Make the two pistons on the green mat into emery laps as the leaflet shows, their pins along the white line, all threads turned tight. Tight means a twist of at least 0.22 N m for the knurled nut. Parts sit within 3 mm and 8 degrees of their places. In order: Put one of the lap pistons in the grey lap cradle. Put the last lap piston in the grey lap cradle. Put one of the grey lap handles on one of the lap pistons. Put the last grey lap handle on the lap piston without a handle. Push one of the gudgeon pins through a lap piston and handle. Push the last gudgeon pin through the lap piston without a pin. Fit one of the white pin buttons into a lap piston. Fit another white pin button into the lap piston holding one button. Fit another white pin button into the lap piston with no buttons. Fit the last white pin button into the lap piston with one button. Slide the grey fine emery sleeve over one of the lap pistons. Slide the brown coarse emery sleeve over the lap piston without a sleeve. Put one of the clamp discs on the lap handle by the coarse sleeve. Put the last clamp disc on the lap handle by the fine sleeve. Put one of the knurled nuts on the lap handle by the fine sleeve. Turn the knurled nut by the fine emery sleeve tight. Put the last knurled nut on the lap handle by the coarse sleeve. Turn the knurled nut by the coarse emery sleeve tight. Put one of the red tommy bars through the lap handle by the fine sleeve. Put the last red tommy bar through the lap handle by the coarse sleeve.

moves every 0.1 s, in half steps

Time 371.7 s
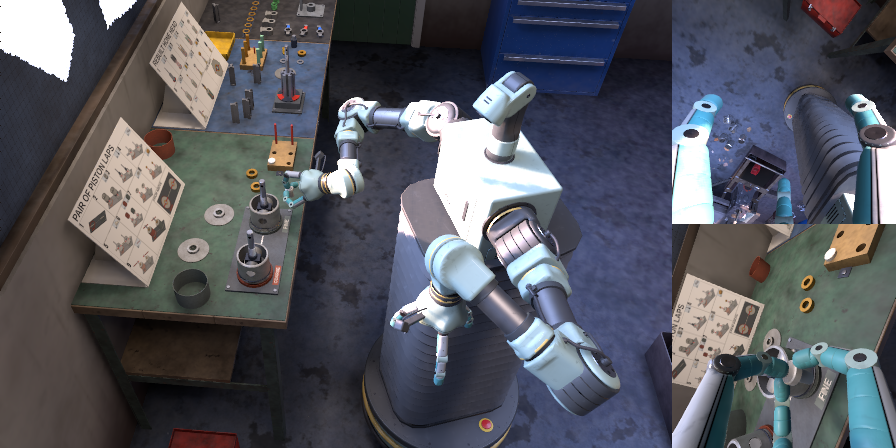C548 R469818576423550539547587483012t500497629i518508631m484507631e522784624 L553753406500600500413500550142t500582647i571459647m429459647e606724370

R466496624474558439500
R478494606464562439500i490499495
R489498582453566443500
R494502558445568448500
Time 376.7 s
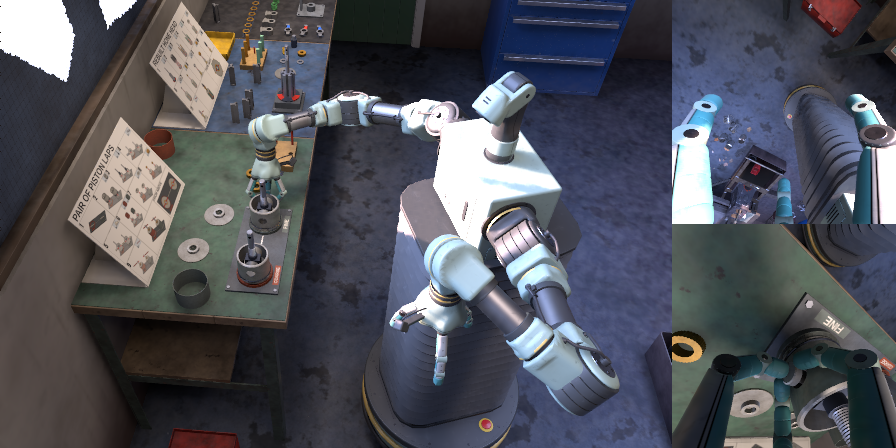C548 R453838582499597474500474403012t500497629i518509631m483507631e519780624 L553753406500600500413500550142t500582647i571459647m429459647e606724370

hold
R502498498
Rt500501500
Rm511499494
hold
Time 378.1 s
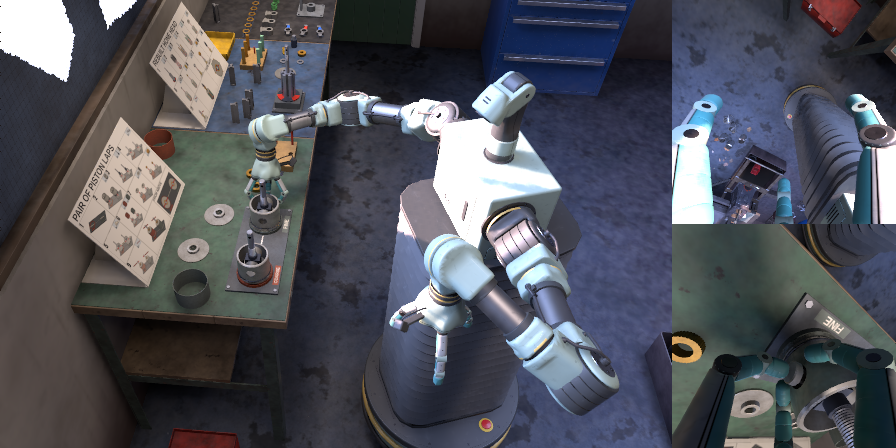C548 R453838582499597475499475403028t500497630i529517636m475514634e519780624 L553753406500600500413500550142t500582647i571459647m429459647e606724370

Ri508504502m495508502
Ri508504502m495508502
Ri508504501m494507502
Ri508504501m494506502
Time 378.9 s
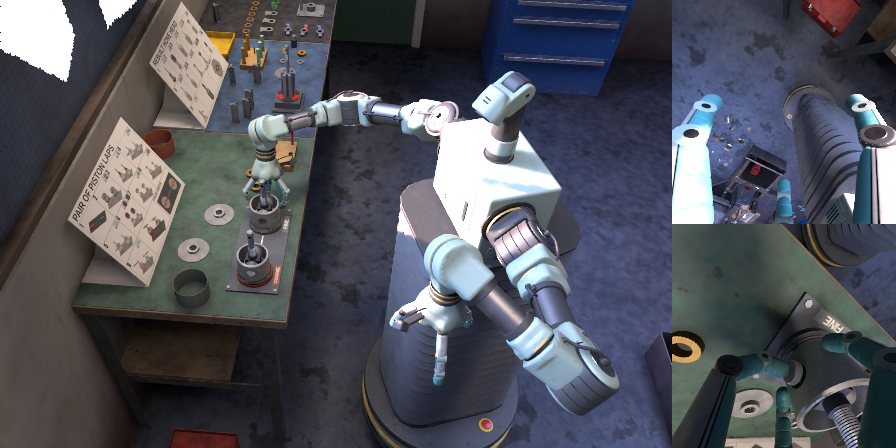C548 R453838582499597474499474403052t500497630i548527639m462521638e519780624 L553753406500600500413500550142t500582647i571459647m429459647e606724370

R504500491i506504500m493506501
R504498489m493506501
R502498490i503502501m493506500
R502494490i503502501m493506500
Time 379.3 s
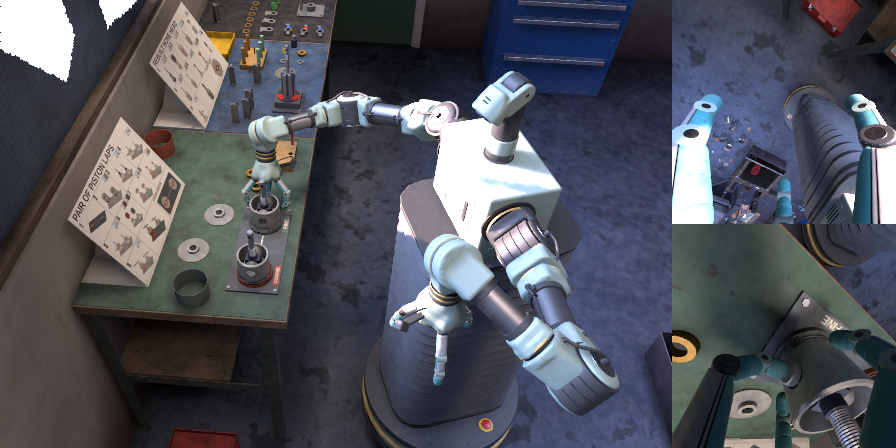C548 R454838581499597475499475403064t500496630i554531639m453526639e519780624 L553753406500600500413500550142t500582647i571459647m429459647e606724370

Rm493506500
R502492492i503501501m493504500
R502492492i503501501m496501501
R501490496i500500502m500499502
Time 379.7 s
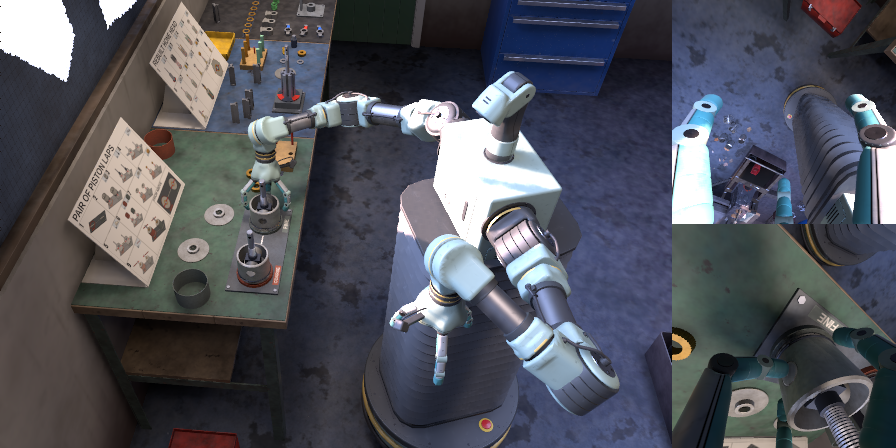C548 R454837580499597474500474403072t500497630i557532640m446532639e519780623 L553753406500600500413500550142t500582647i571459647m429459647e606724370

R503492496m503498503
R503494496i499500502m502499503
R501498494i500501501m500500501
R502498492i501501501m498501501
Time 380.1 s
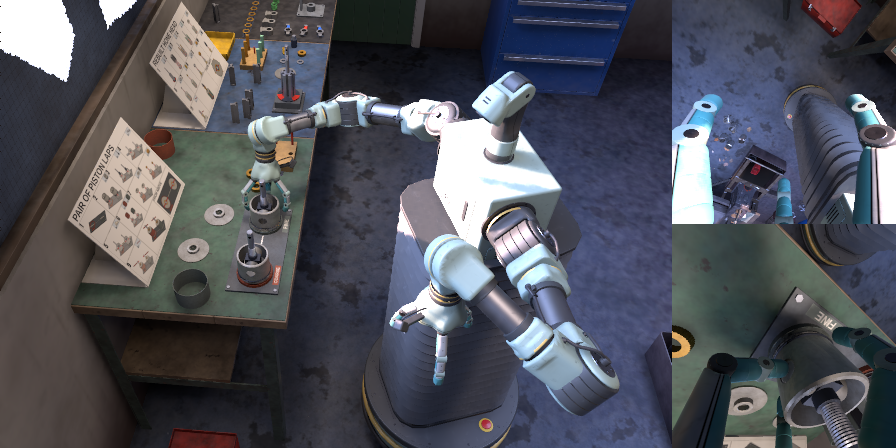C548 R454837579499597474500474403071t500497630i557533643m447530642e518780623 L553753406500600500413500550142t500582647i571459647m429459647e606724370

R502498492i502501501m497501501
R501498494i502501501
Ri503501501m497501501
Ri503502500m497502500
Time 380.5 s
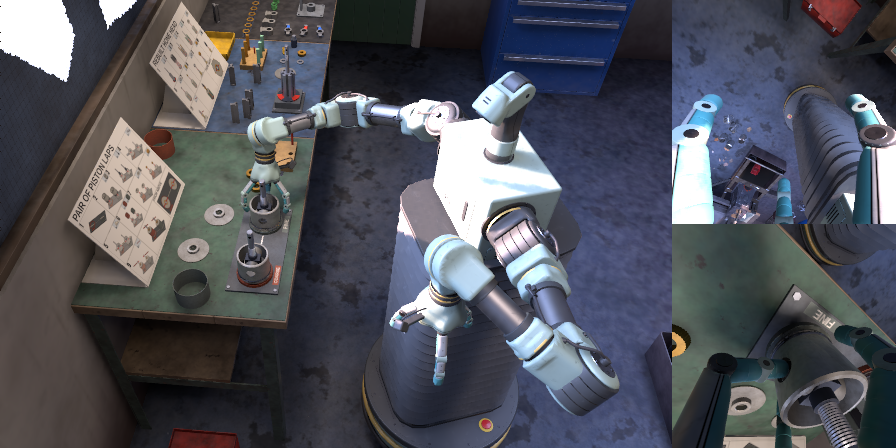C548 R453837578499597474500474403075t500497630i560534643m444532643e518780623 L553753406500600500413500550142t500582647i571459647m429459647e606724370

R503498505i503502500
R503498513m497502501
R505498524
R504498529i501500501m500500501
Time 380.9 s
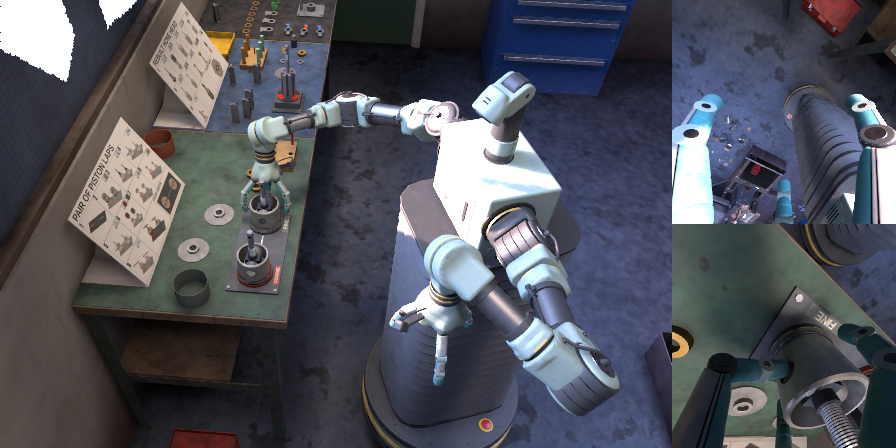C548 R453837579499597474500474403080t500497630i563536644m440534643e519780623 L553753406500600500413500550142t500582647i571459647m429459647e606724370

R504496527i499499502m501500502
R502496519i498499502m502499502
hold
Ri500500501m500500501
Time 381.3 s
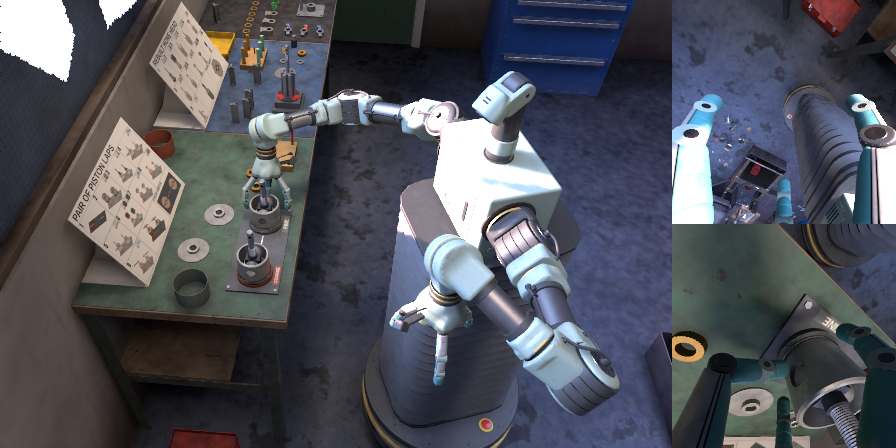C548 R454837583499597474500474403079t500497630i562535646m441534645e520779625 L553753406500600500413500550142t500582647i571459647m429459647e606724370

hold
Ri501501501m499501501
Rm499501501
Rm499501501
Rm498502500
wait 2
R502490511t500477505i493496500m507496500
R503484527t500475503i490494500m510494500
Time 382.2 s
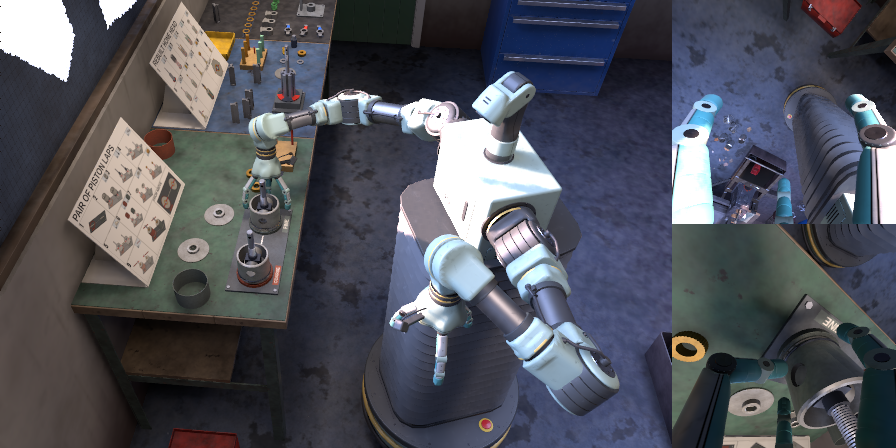C548 R454837583499597474500474403083t500496630i563536647m438536647e520779625 L553753406500600500413500550142t500582647i571459647m429459647e606724370

R502482560504498501500i490494500m510494500
R502486590508494502500t500493499i490494500m510494500
R500492616516488501500i490494500m510494500
R499498633524484503500t500498502i490494500m510494500
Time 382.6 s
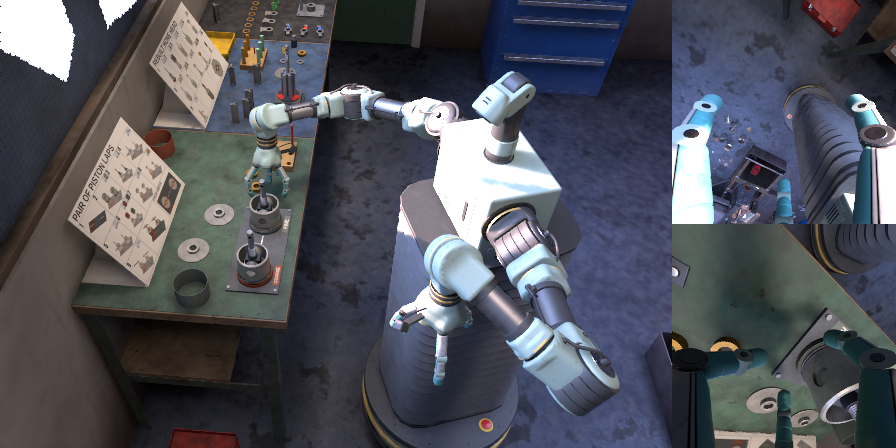C548 R454835593499597477502477403079t500472633i550529647m451528647e522776628 L553753406500600500413500550142t500582647i571459647m429459647e606724370

R498500638528480502500t500492508i490494500m510494499
R500502639530478502500t500489508i490494495m510494494
R499502633526482501500i490494492m510494491
R501502621520486500500i489494487m511493488
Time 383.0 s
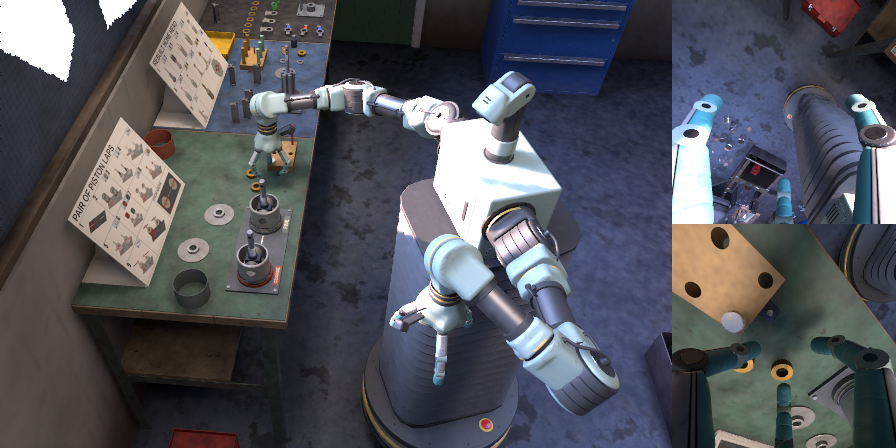C548 R453835619500600494514494401062t500462641i535520642m466520641e523773630 L552753406500600500413500550142t500582647i571459647m429459647e606724370

R501502594514492501500t500498501i490494491m510494492
R502500568508494500500i490495494m509495495
R502498539t500503498i500500501m500501500
Rt500510493i496498496m504498496
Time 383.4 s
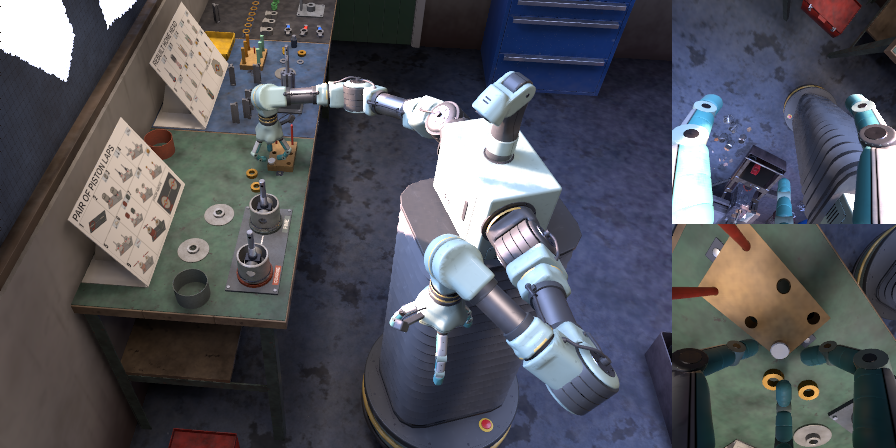C548 R453836632500600499518499402047t500461641i524514634m476514633e523773631 L553753406500600500413500550142t500582647i571459647m429459647e606724370

R501498504502500500500t500505494i497498499m503498499
Rt500510494m503498500
R502498498t500499500i497498499m502499500
Rt500503499i493496497m507496497
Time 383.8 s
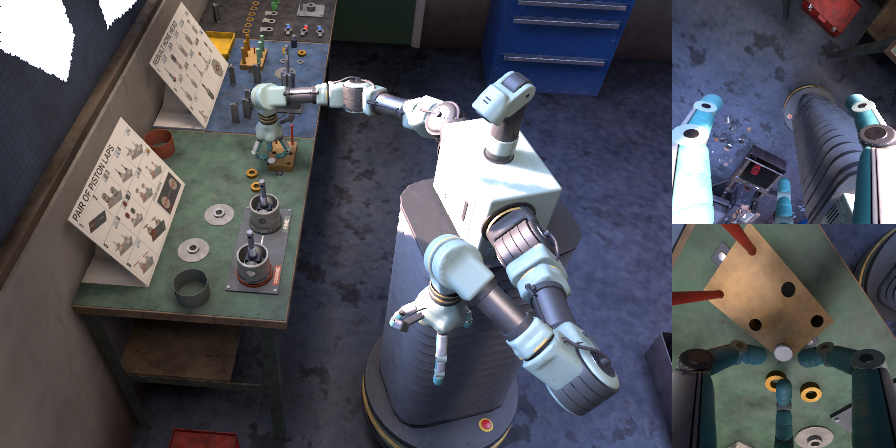C548 R453836633500600500518500402036t500471634i521512632m479512632e523773631 L552753406500600500413500550142t500582647i571459647m429459647e606724370

Rt500501498i500500501m500500501
Rt500505498
Rt500505499i503502502m497502502
hold
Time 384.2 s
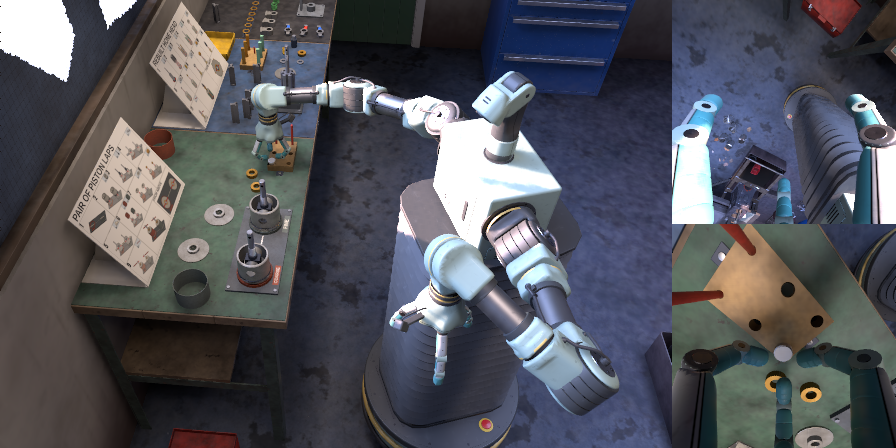C548 R453836633500600500518500402033t500474633i521512633m479512633e523773631 L553753406500600500413500550142t500582647i571459647m429459647e606724370

hold
hold
R504514501
R504530503
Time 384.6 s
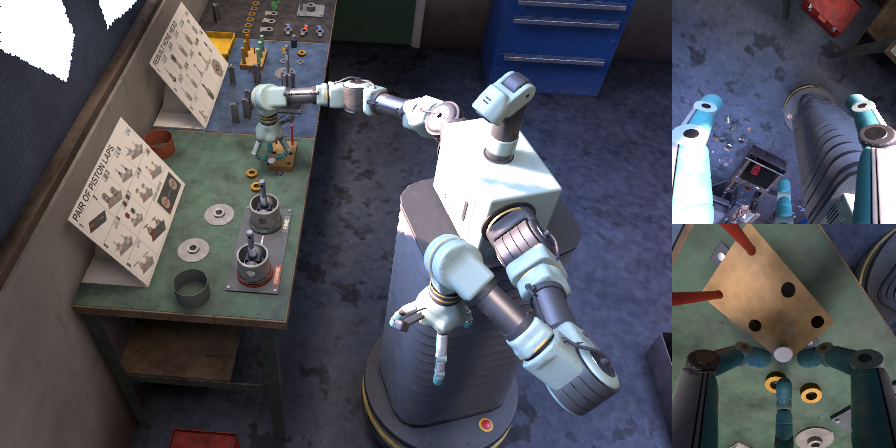C548 R453837633500600500518500402033t500476633i521512633m479512633e523773631 L553753406500600500413500550142t500582647i571459647m429459647e606724370

R504540501
R502534500
R502522500
R502508500
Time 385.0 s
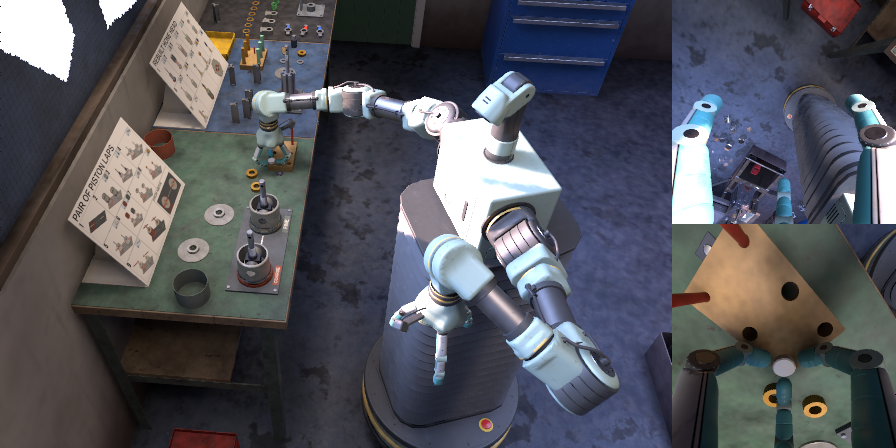C548 R453843634500600500518500402033t500476633i521512633m479512633e523775629 L552753406500600500413500550142t500582647i571459647m429459647e606724370

hold
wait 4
Rt500505500i496497500m504497500
R502498498
Rt500505500i495497500m505497500
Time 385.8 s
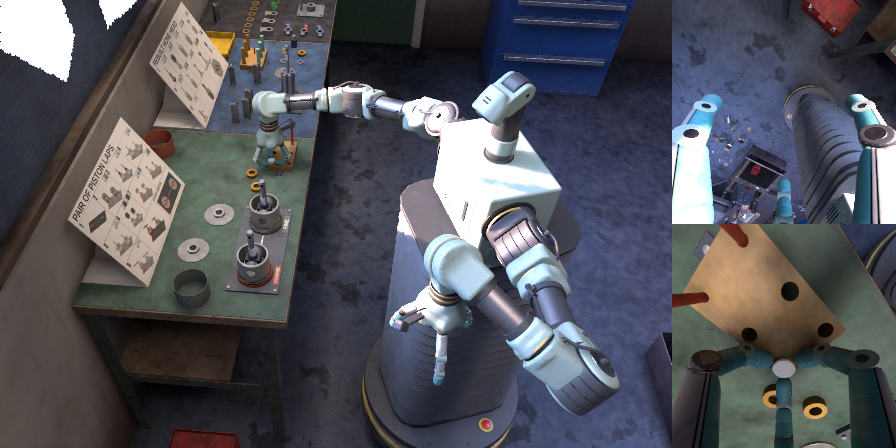C548 R453843633500600500518500402026t500479633i519510633m482510633e523776629 L553753406500600500413500550142t500582647i571459647m429459647e606724370

Rt500504500i495498500m505498500
Ri495498500m505498500
Rt500499499i498499499m502499499
Rt500501497i495498496m504498496
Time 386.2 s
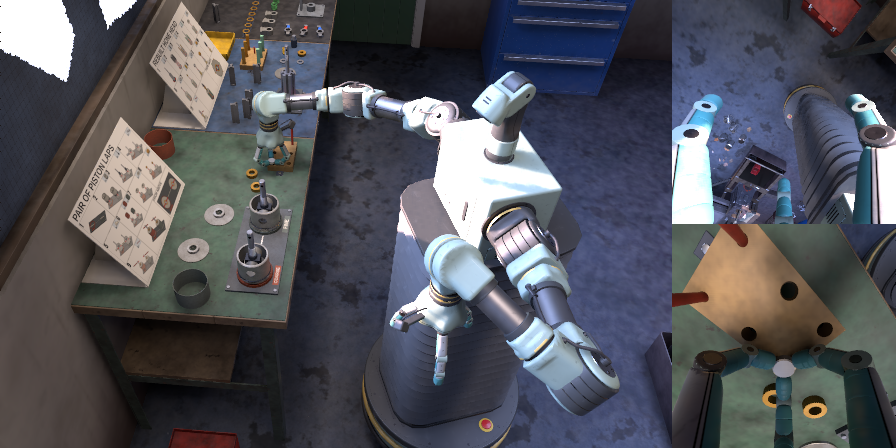C548 R453843633500600500518500402021t500481633i516509633m484509633e523776629 L553753406500600500413500550142t500582647i571459647m429459647e606724370

Rt500504496i493496494m507496494
hold
Rt500504498i494497496m506497496
Ri494497497m506497497
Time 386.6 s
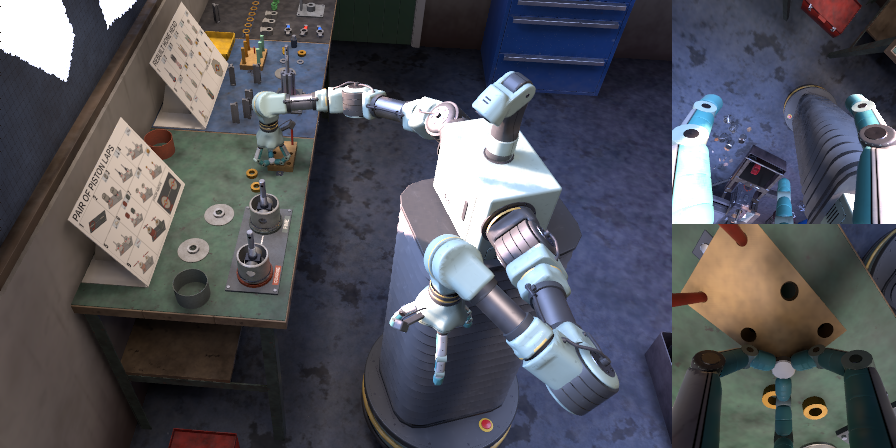C548 R453843633500600500518500402020t500482631i515508632m484508632e523776629 L552753406500600500413500550142t500582647i571459647m429459647e606724370

hold
hold
R502498500
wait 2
R502496500
R502494500
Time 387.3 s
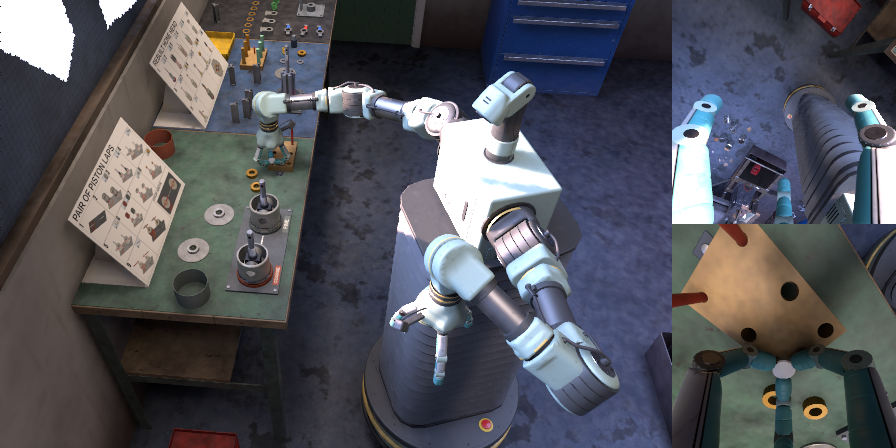C548 R453843633500600500518500402020t500482631i515508632m484508632e523776629 L553753406500600500413500550142t500582647i571459647m429459647e606724370

R502490500
R502488500
R502482498
R504480499
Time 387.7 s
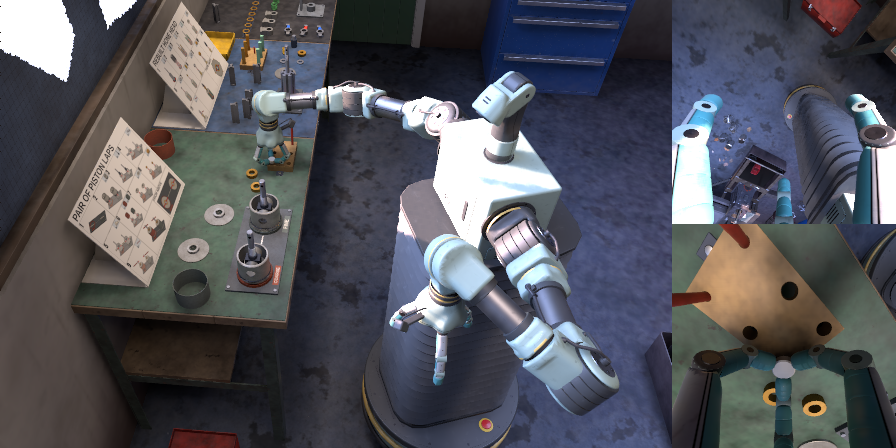C548 R453842633500600500518500402020t500482632i515508632m484508632e523775629 L552753406500600500413500550142t500582647i571459647m429459647e606724370

hold
R502490500
hold
hold
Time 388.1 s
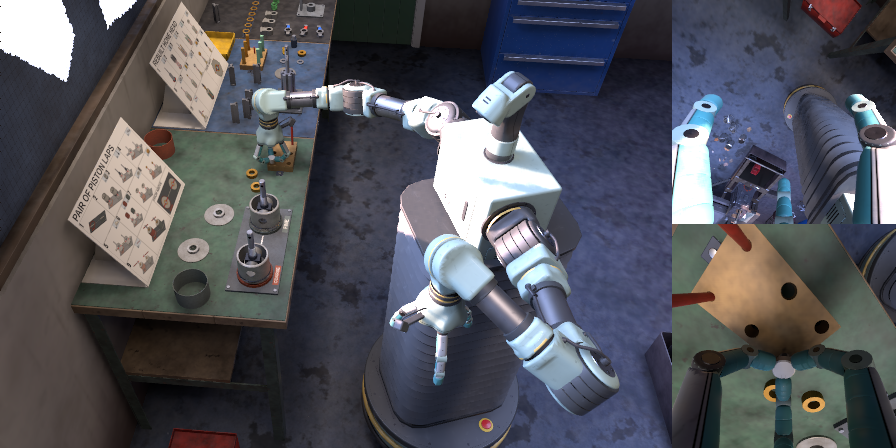C548 R453841633500600500518500402020t500482632i515508632m484508632e523775630 L553753406500600500413500550142t500582647i571459647m429459647e606724370

hold
R502482498
R505462497
R509430488
R518408473
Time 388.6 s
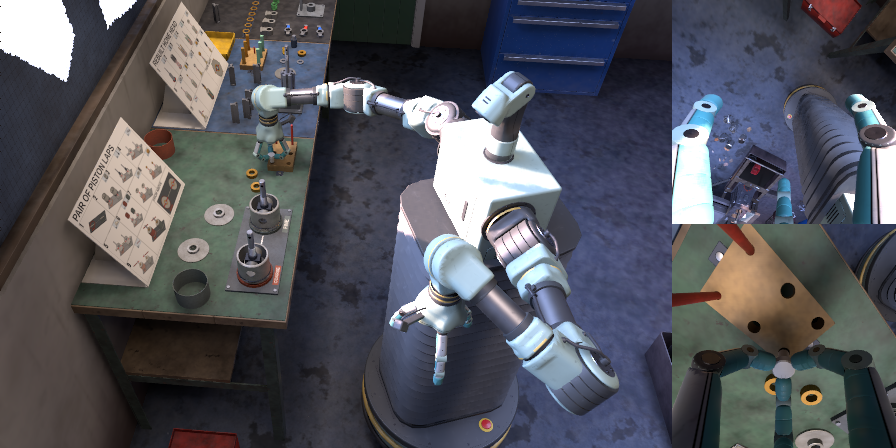C548 R453837633500600500518500402020t500482632i515508632m484508632e524772631 L552753406500600500413500550142t500582647i571459647m429459647e606724370

R535402442
R551410413
R564428387
R572442372
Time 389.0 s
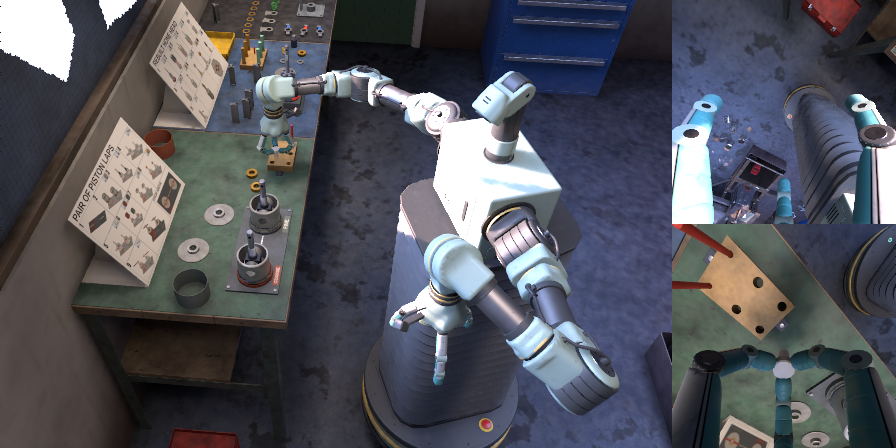C548 R459821621499600501518501402020t500482632i515508632m484508632e528766637 L553753406500600500413500550142t500582647i571459647m429459647e606724370

R571454364498498500500
R566458359498496500500
R553460354498488500500
R540460349500478498500
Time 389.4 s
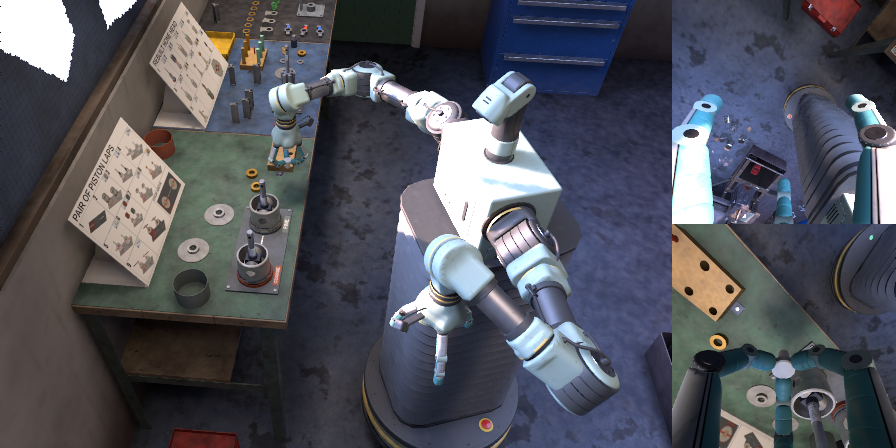C548 R470814598499600500521501402020t500482632i515508632m484508632e528763638 L553753406500600500413500550142t500582647i571459647m429459647e605724370

R522460347500464498500
R507458346502450498500
R491460347502436500500
R480466349504424501500
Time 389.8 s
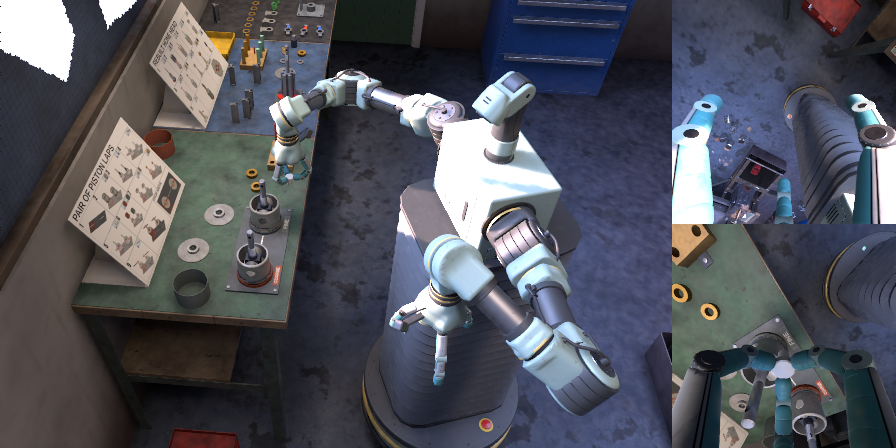C548 R472808573499600501544502410020t500482632i515508632m484508632e515764626 L552753406500600500413500550142t500582647i571459647m429459647e605724370

R473490353504418501500e411528377
R472522361504416501500
R477568385502422498500
R483604413502430498500t500503499i494496496m506496496
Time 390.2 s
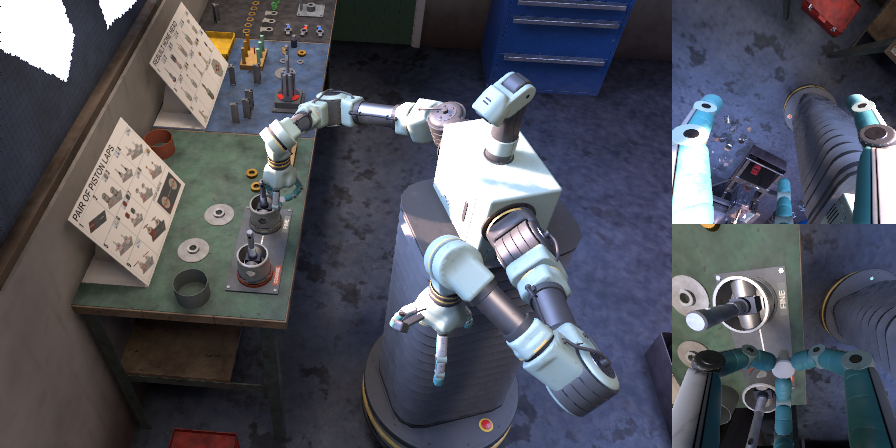C548 R467810550499600503580503440020t500482632i515508632m484508632e502770607 L553753405500600500413500550142t500582647i571459647m429459647e606724370

R491626445502446500500e512626423
R496630469502460500500e531628439
R500616488502474502500
R500596498502484502500
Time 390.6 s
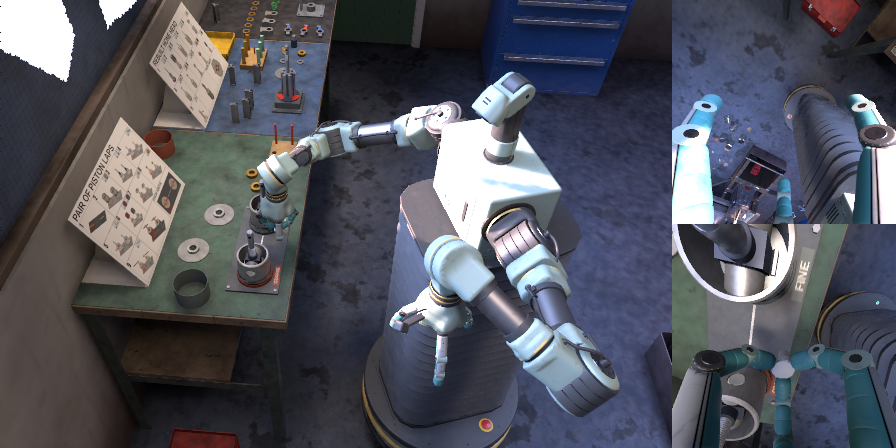C548 R465828542499600504593503462020t500481632i516508632m484508632e505789596 L553753405500600500413500550142t500582647i571459647m429459647e606724370

R502568502
R502544502
R502522502
hold
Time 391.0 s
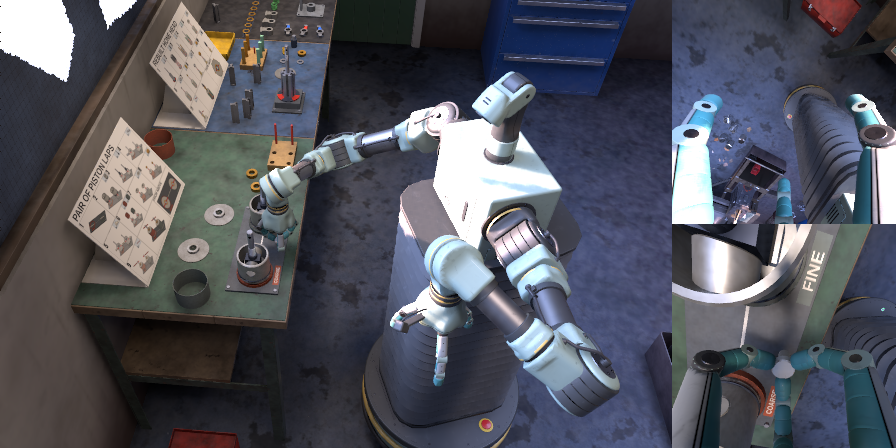C548 R465840542498600505594504467020t500481632i516508632m484508632e509797593 L553753405500600500413500550142t500582647i571459647m429459647e606724370

hold
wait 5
R502498502
R501498504
hold
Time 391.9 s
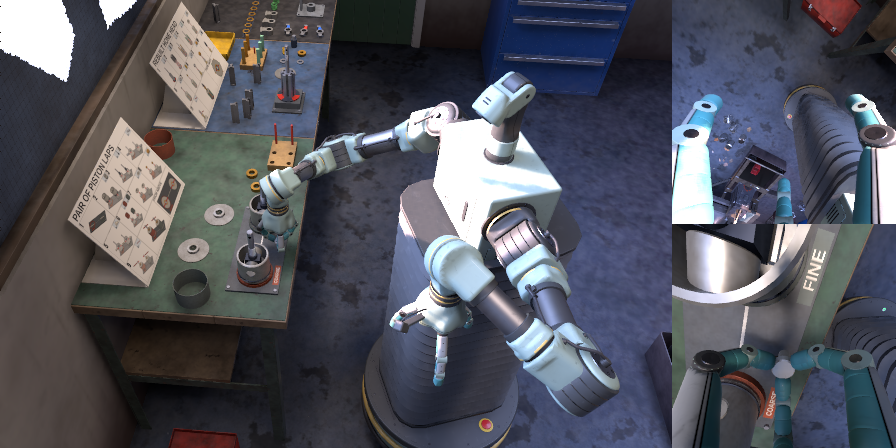C548 R465841542497600505594504467020t500481632i516508632m484508632e509797593 L553753405500600500413500550142t500582647i571459647m429459647e606724370

hold
hold
R500506502496500501500
R500514502
R500514502495500503500
